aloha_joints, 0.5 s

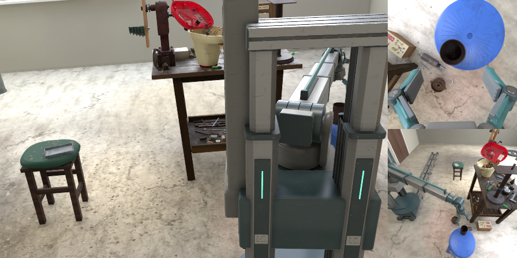R joints 19 88 206 206 -9 -69 -155, 938 -334 598, 27 -24 -93, -67 -75 0, 96. Torso joints 348. Base. Camera -1033 179 1340, 90 11 -43, 9 -99 -6
[0.326, 1.538, 0.206, 0.206, -0.150, -1.198, -2.708, 1.00, 0.348, 0.000, 0.000, 0.000]

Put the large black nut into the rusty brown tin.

done
